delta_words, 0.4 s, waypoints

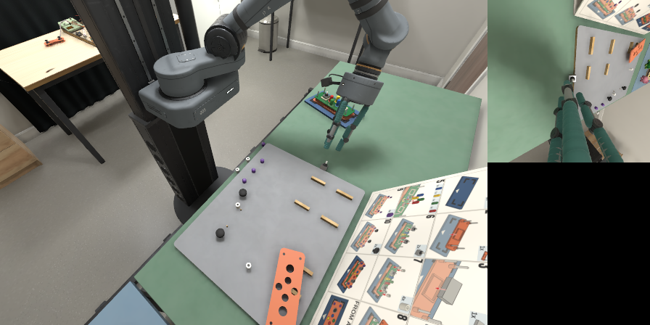R 243 502 463, -29 89 -37, 16 -33 -93, 32. Base. Camera 572, -4 78 62, 100 5 0

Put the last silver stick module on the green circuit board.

R left 4 down 17 near 21 tipaway 0 B500500500
